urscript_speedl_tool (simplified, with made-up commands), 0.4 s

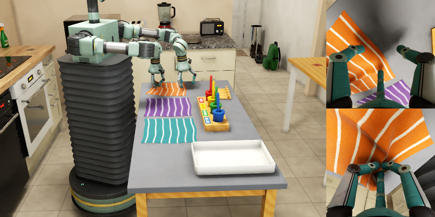R -64 722 1986, 0 100 0, -100 0 -2, 3, tips 0 -11 143, 7 4 142, -7 4 142. L 122 703 1964, 13 99 0, 99 -13 -6, 84, tips 0 50 146, 42 -25 146, -44 -26 146. Base. Camera 739, -1 41 91, 100 3 0

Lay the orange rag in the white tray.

right: speedl(in_tool([0.000, 0.000, -0.007, 0.00, 0.00, 0.00]), a=5)
right: rq_move(218)
right: set_thumb([0.000, 0.000, 0.000])
right: set_index([0.000, 0.000, 0.000])
right: set_middle([0.000, 0.000, 0.000])
left: speedl(in_tool([-0.003, -0.016, -0.008, 0.11, -0.04, 0.65]), a=5)
left: rq_move(104)
left: set_thumb([0.000, 0.000, 0.000])
left: set_index([0.000, 0.000, 0.000])
left: set_middle([0.000, 0.000, 0.000])
set_base([0.000, 0.000, 0.000])
